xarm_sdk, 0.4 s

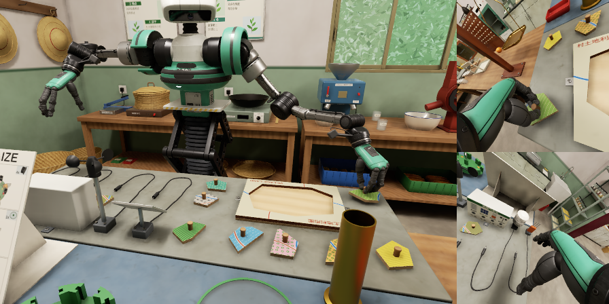R 431 -317 264, 1 1 -100, 98 -21 0, 96, tips 15 -12 123, 21 106 124, 4 106 125, -13 107 122, -28 104 102. L 322 712 41, 0 0 -100, -76 -64 0, 7, tips 15 -34 124, 23 -55 126, 6 -57 126, -10 -40 63, -22 -39 58. Base. Camera 1165 492 445, -90 -26 -35, -27 96 -1
right.set_servo_cartesian([431.0, -316.8, 264.5, 179.8, -0.4, 78.2])
right.set_gripper_position(850)
right.move_thumb(15.0, -12.0, 123.1)
right.move_index(21.1, 105.6, 124.2)
right.move_middle(4.0, 106.3, 125.3)
right.move_ring(-12.5, 106.7, 121.6)
right.move_little(-28.1, 104.4, 102.2)
left.set_servo_cartesian([321.8, 711.5, 41.3, -180.0, 0.1, -49.9])
left.set_gripper_position(66)
left.move_thumb(15.4, -33.7, 124.4)
left.move_index(23.3, -55.3, 125.7)
left.move_middle(6.5, -57.0, 125.7)
left.move_ring(-9.9, -40.0, 63.2)
left.move_little(-21.6, -38.9, 57.6)
base.move(0.0, 0.0, 0.0)

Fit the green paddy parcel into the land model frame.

right.set_servo_cartesian([431.2, -316.9, 264.5, 179.8, -0.4, 78.2])
left.set_servo_cartesian([330.2, 681.7, 85.0, -179.9, 0.2, -64.6])
left.set_gripper_position(39)
left.move_thumb(15.4, -36.0, 123.9)
left.move_index(23.8, -54.6, 125.1)
left.move_middle(6.5, -55.7, 125.2)
left.move_ring(-10.0, -40.1, 63.0)
left.move_little(-21.3, -38.9, 57.6)
